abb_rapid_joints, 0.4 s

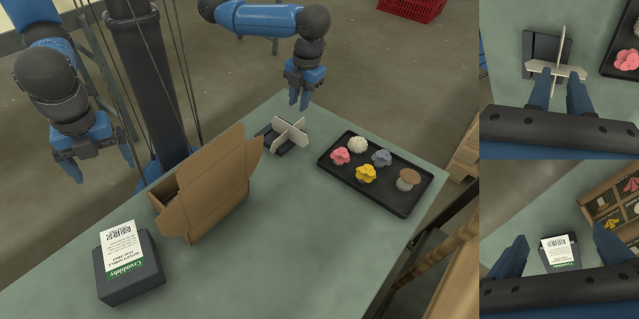R joints -9 7 106 0 -113 9, 464 -156 1021, 0 0 -100, 0 100 0, 94. L joints 25 -3 108 0 -104 -92, 382 356 964, 0 0 -100, 92 40 0, 26. Torso joints 845. Base. Camera 907 -26 1476, -60 23 -77, 38 93 -2
T_ROB_R: MoveAbsJ [-8.9,7.1,106.1,0.0,-113.2,8.9], vmax, fine, tool0;
T_ROB_R: g_MoveTo 94.0;
T_ROB_L: MoveAbsJ [25.2,-3.3,107.7,0.3,-104.4,-91.7], vmax, fine, tool0;
T_ROB_L: g_MoveTo 25.9;
Set_torso [845.0];
Set_base [0.0,0.0,0.0];

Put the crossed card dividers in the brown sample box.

T_ROB_R: MoveAbsJ [-8.8,7.2,105.9,0.0,-113.2,8.8], vmax, fine, tool0;
T_ROB_L: MoveAbsJ [24.8,-3.6,99.9,0.1,-96.2,-91.3], vmax, fine, tool0;
T_ROB_L: g_MoveTo 18.0;
Set_base [0.3,-0.1,0.0];
